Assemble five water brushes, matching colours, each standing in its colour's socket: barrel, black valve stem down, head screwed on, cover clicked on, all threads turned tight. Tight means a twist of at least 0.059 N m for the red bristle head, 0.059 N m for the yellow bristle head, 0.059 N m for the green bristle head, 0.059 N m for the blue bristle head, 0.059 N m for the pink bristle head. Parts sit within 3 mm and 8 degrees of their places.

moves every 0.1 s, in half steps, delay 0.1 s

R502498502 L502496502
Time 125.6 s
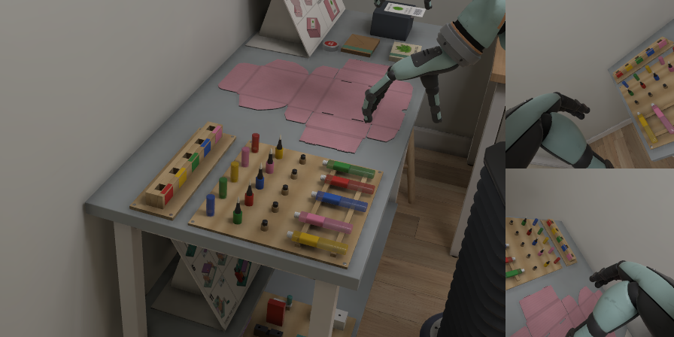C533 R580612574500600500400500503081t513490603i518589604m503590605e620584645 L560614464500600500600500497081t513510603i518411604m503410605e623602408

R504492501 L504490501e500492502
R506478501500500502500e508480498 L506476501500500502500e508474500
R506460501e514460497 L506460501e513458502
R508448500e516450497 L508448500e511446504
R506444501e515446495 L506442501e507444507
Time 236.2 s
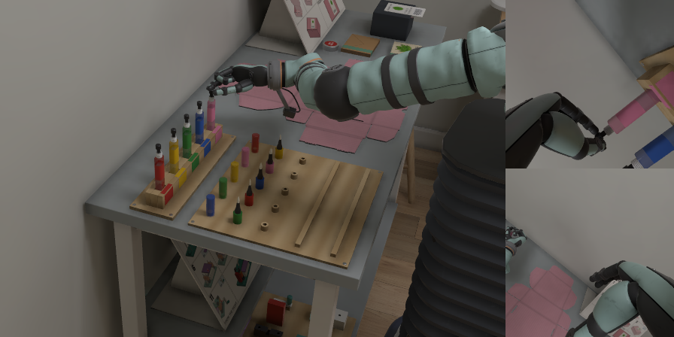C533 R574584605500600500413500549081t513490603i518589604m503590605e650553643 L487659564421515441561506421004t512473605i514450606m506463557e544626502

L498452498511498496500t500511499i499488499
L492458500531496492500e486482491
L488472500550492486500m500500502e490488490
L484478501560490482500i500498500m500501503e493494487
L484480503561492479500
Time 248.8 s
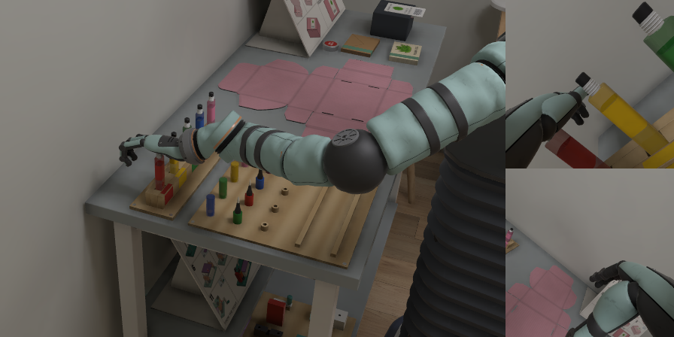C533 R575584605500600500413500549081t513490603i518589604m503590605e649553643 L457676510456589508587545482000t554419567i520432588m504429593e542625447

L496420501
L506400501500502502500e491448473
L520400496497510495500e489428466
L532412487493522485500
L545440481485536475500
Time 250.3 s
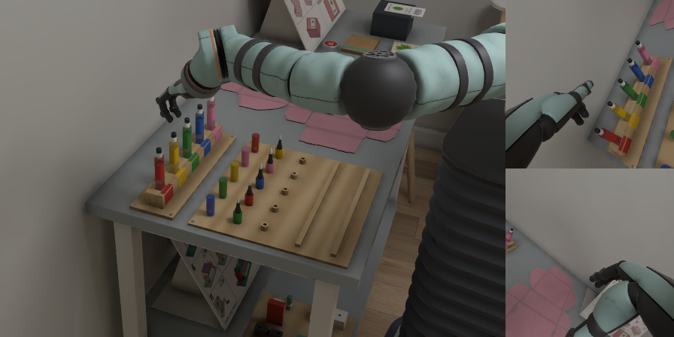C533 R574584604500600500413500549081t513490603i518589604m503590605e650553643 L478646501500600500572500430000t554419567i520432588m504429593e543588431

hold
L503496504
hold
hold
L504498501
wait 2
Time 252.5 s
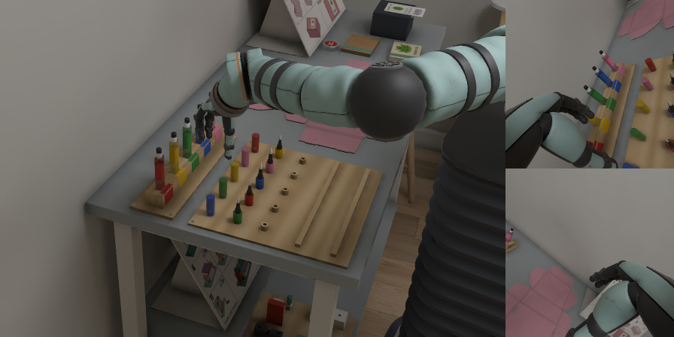C533 R574584604500600500413500549081t513490603i518589604m503590605e650553643 L497659505499600500554500416056t513495605i520426605m505427606e546591426

L574570514500526498500t500492499i500511500m500511500
L542564508500514498500t500491500i500504500m500505500
L519544502t500491500i500504500m500503500
L506518501t500499499i500504499m500504499
Lt500500499i500502500m500501500
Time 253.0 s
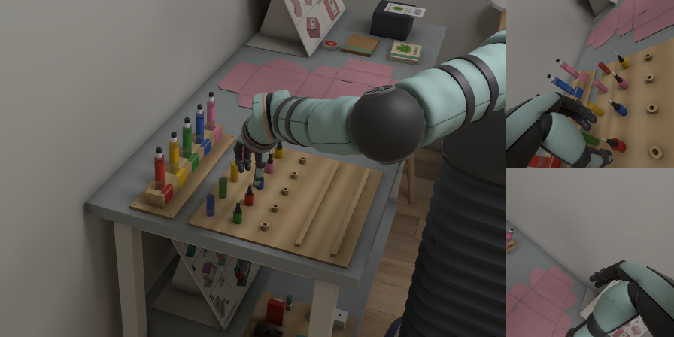C533 R574584604500600500413500549081t513490603i518589604m503590605e650553643 L507673507500600500543500410036t513486605i520437605m505437605e547598426

Lt500499500m500501500
Lt500495500i500501500m500501500
L502504500i500505500m500505500
L502522500t500495500m500505500
L502534502t500496500i500505500m500505500
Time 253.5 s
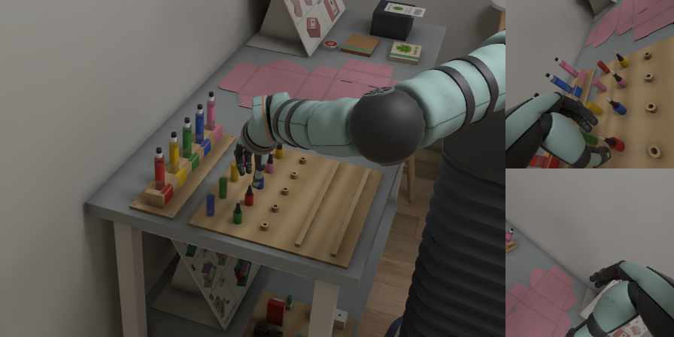C533 R574584604500600500413500549081t513490603i518589604m503590605e650553643 L507674507500600500543500410029t513483604i520440605m505441605e547598426

L502538500t500496500i500505500m500505500
L502536500t500496500i500505500m500505500
L502532500t500496500i500505500m500505500
L504520499t500496500i500505500m500505500
L502506500t499496500i500505500m500505500
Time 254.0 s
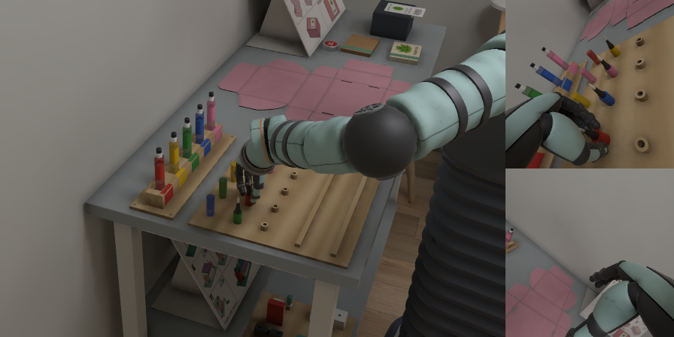C533 R574584604500600500413500549081t513490603i518589604m503590605e650553643 L507685507500600500543500410016t513477604i520448605m505449605e546605428

Lt499496500i500506500m500505500
Lt500499500i500501500m500501500
Lt501495499i500502499m500502499
Lt501493498i499503498m500503498
hold
Lt500492498i499505499m500505498
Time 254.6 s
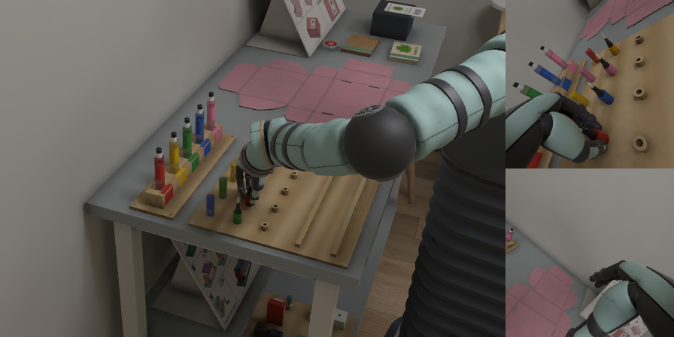C533 R574584604500600500413500549081t513490603i518589604m503590605e650553643 L507685507500600500543500410011t513474605i520451605m506451606e546605429

hold
hold
L502484500
L502462500
L495442497500492500500
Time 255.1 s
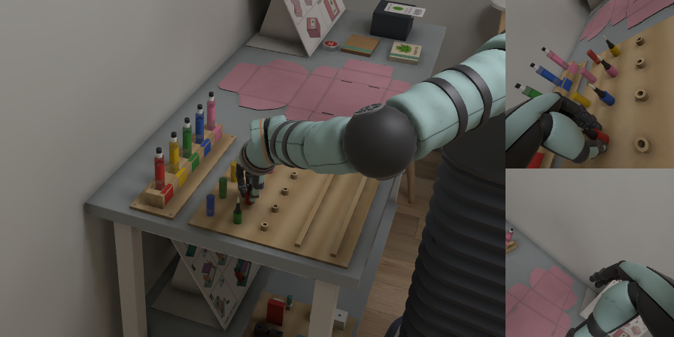C533 R574584604500600500413500549081t513490603i518589604m503590605e650553643 L507682507500600500543500410010t513474605i520451606m506452606e546603428

L484432493500476500500
L469430490500456500500
L456434484500440500500
L448438484500432500500
L444442485500428500500
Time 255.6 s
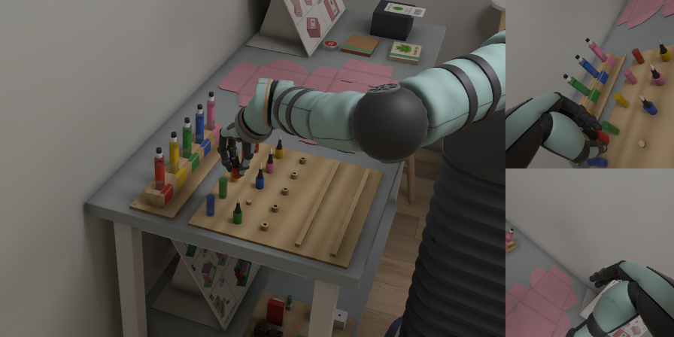C533 R574584604500600500413500549081t513490603i518589604m503590605e650553643 L497664503500600500577500437010t513474605i520451606m506452605e547596426

L439446490500428500500
L436456497498432500500
L433464503498438502500e466508552
L429470510500440502500e462510565
L431478514500448500500
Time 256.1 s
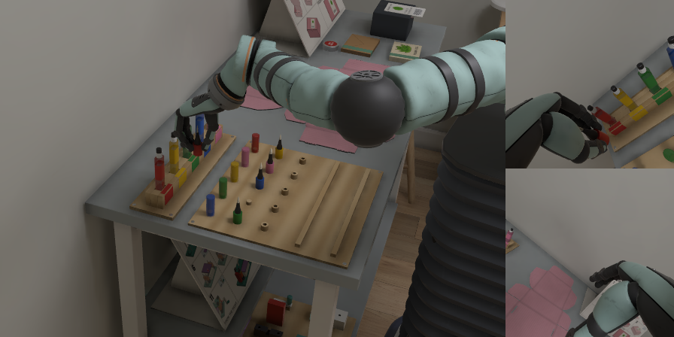C533 R574584604500600500413500549081t513490603i518589604m503590605e650553643 L478653502500600500600500494010t513474605i520451606m506452605e539597437

L442490514498462500500
L452502514498476500500
L462508512t502492498
L475508509500496502500
hold
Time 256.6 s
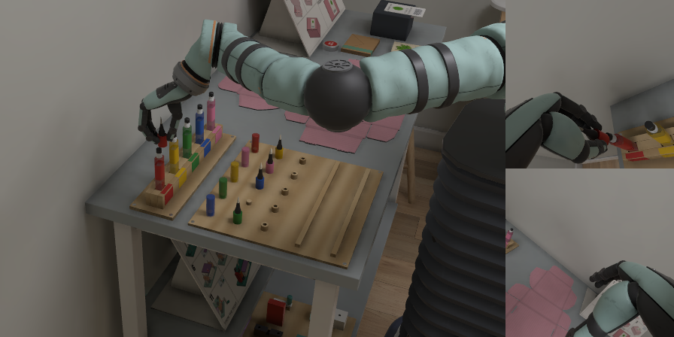C533 R574584604500600500413500549081t513490603i518589604m503590605e650553643 L465654506501600500599499515010t514475605i520451606m506452605e534600449

hold
L504498499
L502498500
L500500500
L498502498
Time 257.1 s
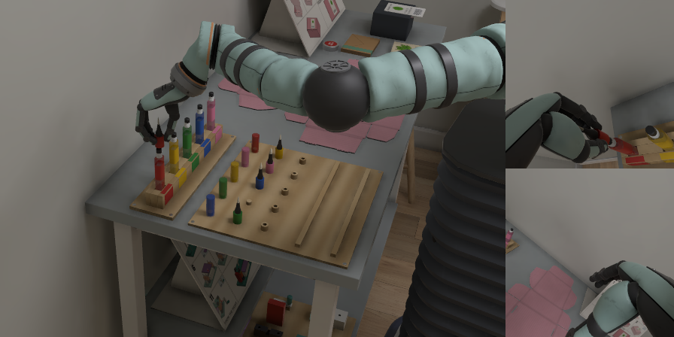C533 R574584604500600500413500549081t513490603i518589604m503590605e650553643 L465654506500600500599500515010t514475605i520451606m506452605e534601450

L500506498
L502512500
L502514500t499492498m499503499
L502516500
L504512499
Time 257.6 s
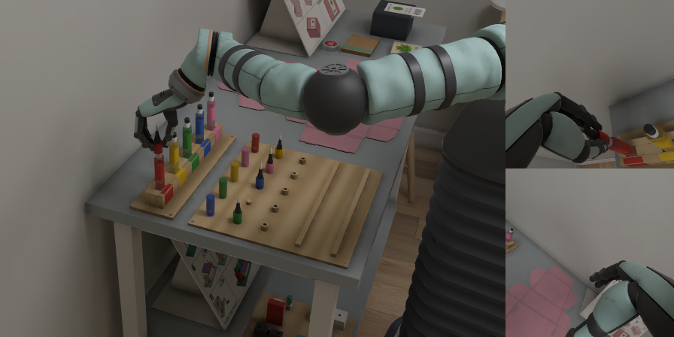C533 R574584604500600500413500549081t513490603i518589604m503590605e650553643 L464658505500600500599500515010t513474605i520451606m505452606e534603450

hold
L502500500
hold
hold
L502500502500534500500t501490497i499505498m500504498
L504502501500568500500t501487496i499507497m500506497
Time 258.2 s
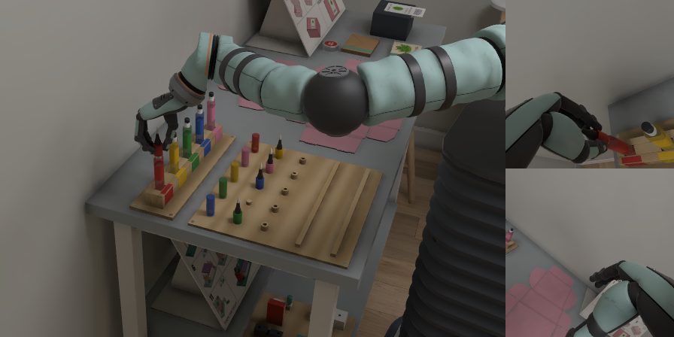C533 R574584604500600500413500549081t513490603i518589604m503590605e650553643 L465659506500600500599500511010t513474605i520451606m505452606e535603449

L506502499500586500500
L504500499502586500500t501487496
L502500498502556502500
L500500500
L502500500500504500500
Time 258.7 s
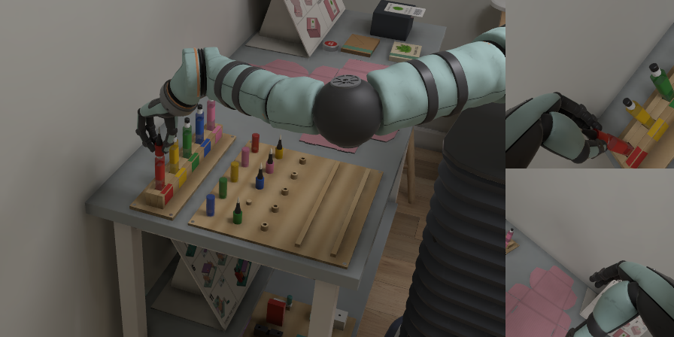C533 R574584604500600500413500549081t513490603i518589604m503590605e650553643 L465659506499600500588501452009t513474604i520452605m505453605e537603443

hold
hold
L502496500
hold
L502498500
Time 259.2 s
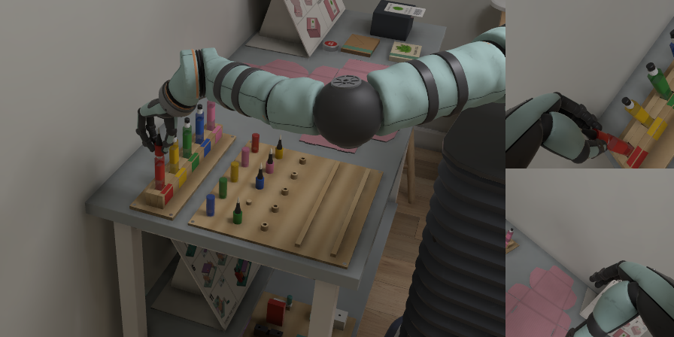C533 R574584604500600500413500549081t513490603i518589604m503590605e650553643 L465659506499600500587500450009t513474604i520452605m505453605e537603443

hold
L502496500
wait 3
Lm500505498
Lt500494498i499503499m500502499
Lt500501500i500499500m499500500
Lm500499500
Lt500501500i500498500m500498500
Lt500502500i500498500m500498500
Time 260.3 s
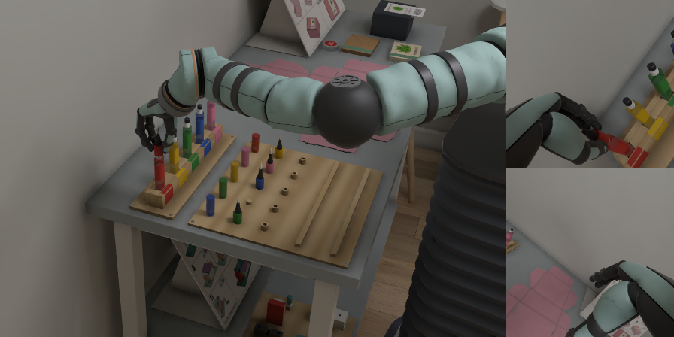C533 R574584604500600500413500549081t513490603i518589604m503590605e650553643 L465659506500600500587500450014t513476605i521450605m505451605e537603443

Lt500503500i500497500m500497500
Lt500504500i500495500m500494500
Lt500501500
Lt500499500m500496500
hold
L497498505
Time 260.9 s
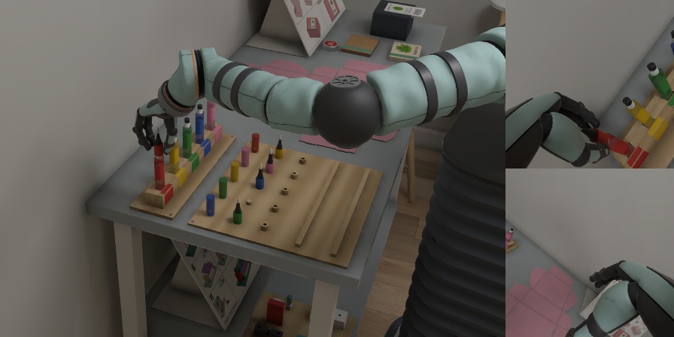C533 R574584604500600500413500549081t513490603i518589604m503590605e650553643 L465659506500600500587500450022t513478605i521445605m505444605e537603443

L487500509500498500500
L479500498500496500500
L473500479t499499500
L494498462500498500500
L534498454500496500500
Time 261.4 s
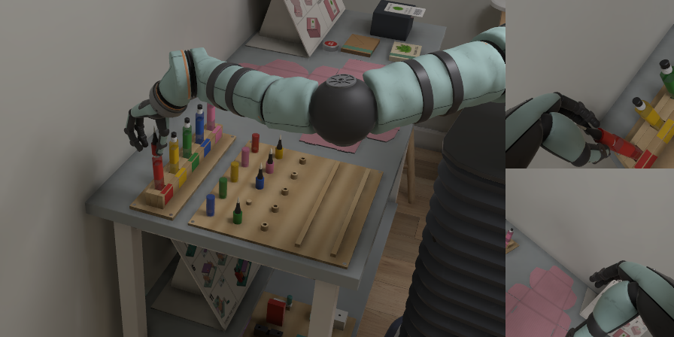C533 R574584604500600500413500549081t513490603i518589604m503590605e650553643 L460660503500600500588500452022t513479605i521444605m505444605e537603444

L549496478
L538496525500496500500
L529496553
L533498561500498500500
L511500557500498500500i500503499
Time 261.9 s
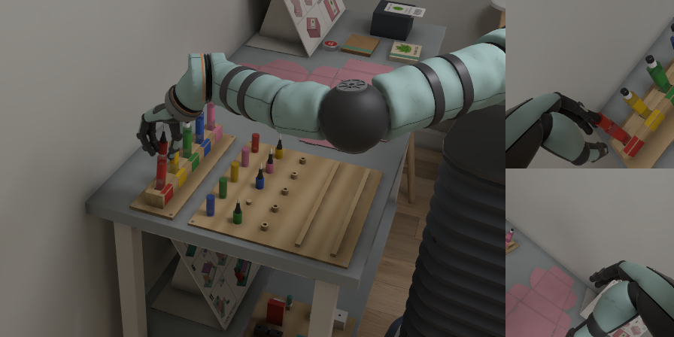C533 R574584604500600500413500549081t513490603i518589604m503590605e650553643 L469660506500600500589500455023t512477605i520441606m505443605e538603441

L469496539500498500500
L454494505500496500500
L472496471
L482498453500498500500
L480498451500496500500
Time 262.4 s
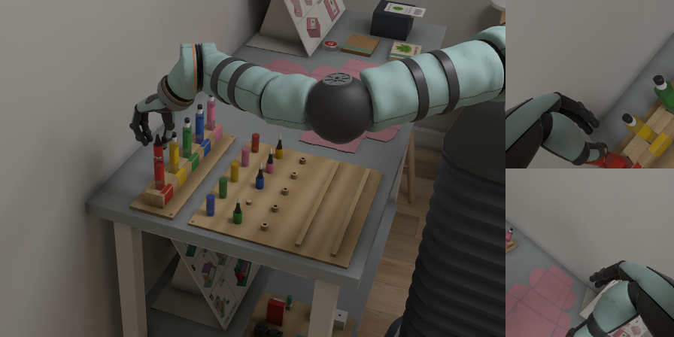C533 R574584605500600500413500549081t513490603i518589604m503590605e650553643 L462660508500600500591500458021t514477605i520444605m505444605e536604446

L498498449
L532500447498496502500t490499500
L545500479t492497499
L532498526500498500500t498499500
L525498554500496498500
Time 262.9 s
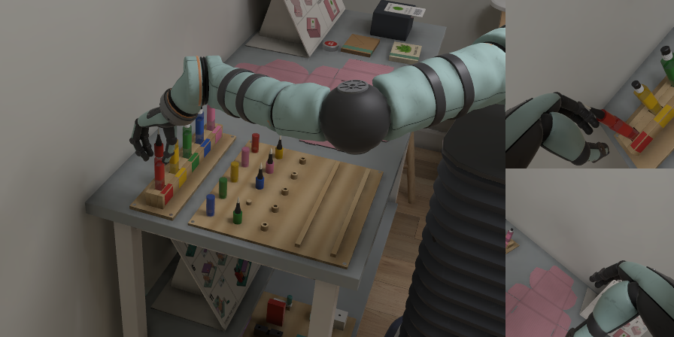C533 R574584604500600500413500549081t513490603i518589604m503590605e650553643 L467660500499600500592501461021t512478605i520444605m505444605e539603439

L529496563t501500500
L510496559500498500500i501502500
L466496535i501502500e480508553
L453496501500498500500
L475496468502496500500
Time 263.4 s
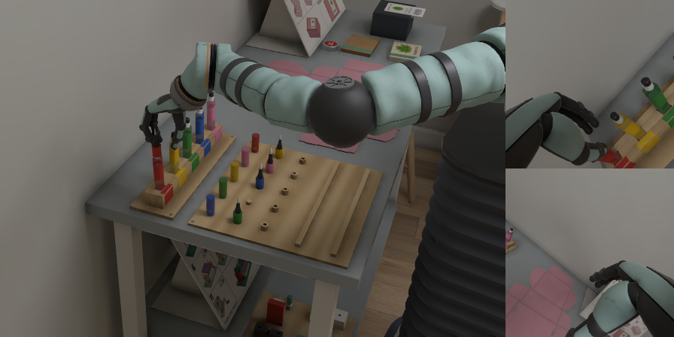C533 R574584605500600500413500549081t513490603i518589604m503590605e650553643 L464660512500600500593500463021t512477605i520444605m505443605e535604449

L486498452
L482498451500496502500
L500498451
L537500450498496500500t491498500
L545500481t493497499
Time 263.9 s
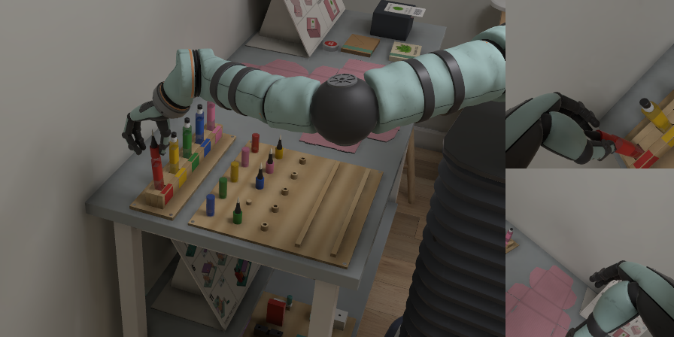C533 R575584605500600500413500549081t513490603i518589604m503590605e650553643 L463660501500600500594500467023t515479605i520444605m505444605e539602440

L530498527500498500500t498499500
L522496557500496500500
L526496566
L506496562502500500500i501502500
L464496536500498500500
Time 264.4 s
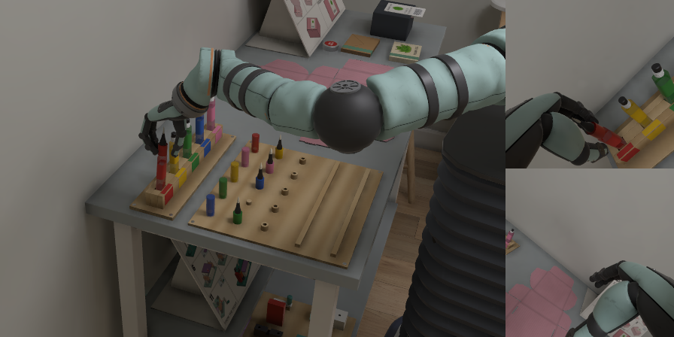C533 R574584604500600500413500549081t513490603i518589604m503590605e650553643 L469661509500600500595500470023t512478605i520443605m505441606e536604445

L453496499
L477496466500496500500
L489496447
L485498448500496502500
L504498450
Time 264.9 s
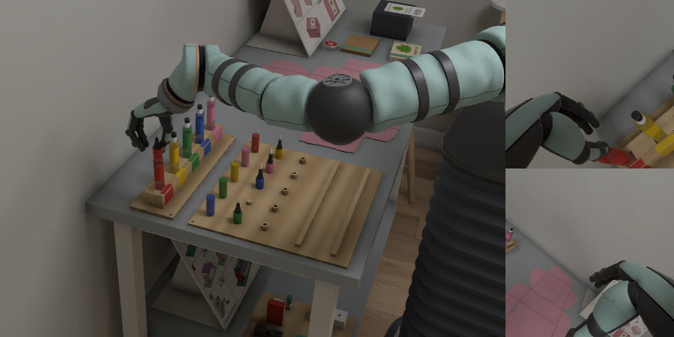C533 R574584604500600500413500549081t513490603i518589604m503590605e650553643 L462660506500600501596500473022t520479605i520444606m505444605e536605446

L539500451498498500500t491497499
L546500487500498500500t494497499e510482469
L527498531500496500500t498499500e494498511
L516496560t499500500
L520496567500498498500
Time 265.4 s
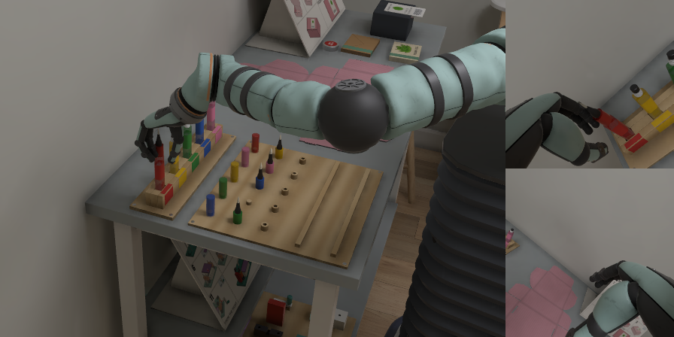C533 R574584603500600500413500549081t513490603i518589604m503590605e650553643 L468661502499600500597501476021t512478605i520444606m505444605e538602440

L501496557500498498500
L461496528500496500500
L454494495
L481496465500498502500
L494498448500496502500
